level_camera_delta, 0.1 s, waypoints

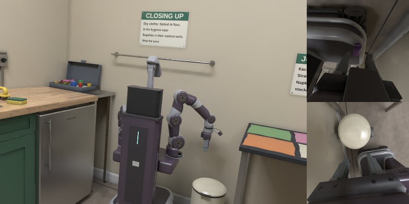R 438 617 1712, 0 100 0, -32 0 -95, 54. L -84 961 1922, 50 81 -29, 49 1 87, 48. Base. Camera 1270, 2 18 98, 100 -9 0

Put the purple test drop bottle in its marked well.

R500499500500500500500 L514518493493500487500 B499501500
